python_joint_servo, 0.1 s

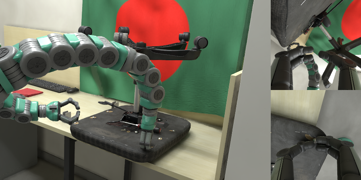R joints 10 19 16 11 -17 24 140, 650 -581 67, 0 0 -100, -99 -13 0, 2, tips 0 -12 129, 12 8 130, -12 6 130. L joints -9 17 -30 29 6 -30 -100, 680 -235 152, 58 -82 1, 58 42 70, 11, tips 0 15 130, 12 -13 131, -12 -14 131. Camera -406 -931 591, 90 36 -25, 39 -92 7
right.servo_j([0.174, 0.338, 0.280, 0.198, -0.296, 0.424, 2.436])
right.gripper.move(0.002)
right.move_thumb(0.000, -0.012, 0.129)
right.move_index(0.012, 0.008, 0.130)
right.move_middle(-0.012, 0.006, 0.130)
left.servo_j([-0.158, 0.291, -0.520, 0.512, 0.103, -0.529, -1.753])
left.gripper.move(0.011)
left.move_thumb(0.000, 0.015, 0.130)
left.move_index(0.012, -0.013, 0.131)
left.move_middle(-0.012, -0.014, 0.131)

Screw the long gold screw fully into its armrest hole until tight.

right.servo_j([0.202, 0.338, 0.259, 0.203, -0.276, 0.421, 2.591])
right.gripper.move(0.007)
right.move_thumb(0.000, -0.014, 0.129)
right.move_index(0.012, 0.012, 0.131)
right.move_middle(-0.012, 0.011, 0.130)
left.move_index(0.012, -0.014, 0.131)
